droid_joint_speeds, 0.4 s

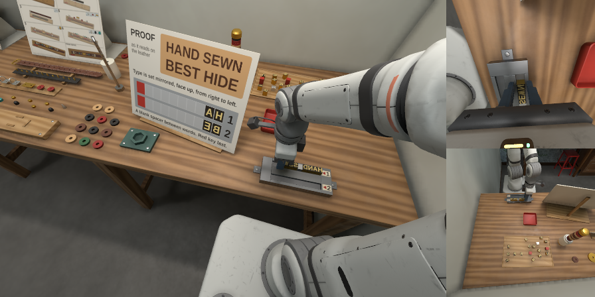R joints -23 -7 140 -7 49 -65, 323 91 44, 1 -10 -99, 100 6 0, 26. Torso joints 362. Base. Camera -8 171 541, 54 16 -83, 29 -96 0

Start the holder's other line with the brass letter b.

[0.10, 0.11, -0.27, 0.03, 0.15, 0.00, 0.76, 0.000, 0.000, 0.000, 0.000]
